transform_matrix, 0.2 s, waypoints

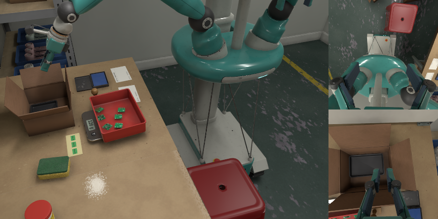R 89 -847 195, -6 -53 -84, -100 2 6, 15. L 371 -23 427, 0 0 -100, 0 -100 0, 96. Camera 1125 -725 789, -72 25 -65, 32 95 1
right matrix: 0.011 -0.998 -0.063 0.089 -0.845 0.025 -0.534 -0.847 0.534 0.059 -0.843 0.195; gripper: 0.015
left matrix: 1.000 0.000 -0.001 0.371 0.000 -1.000 0.000 -0.023 -0.001 0.000 -1.000 0.427; gripper: 0.096

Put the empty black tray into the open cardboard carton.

right matrix: 0.011 -0.998 -0.063 0.088 -0.845 0.025 -0.534 -0.842 0.534 0.059 -0.843 0.206; gripper: 0.054
left matrix: 1.000 0.000 0.000 0.371 0.000 -1.000 0.000 -0.023 0.000 0.000 -1.000 0.427
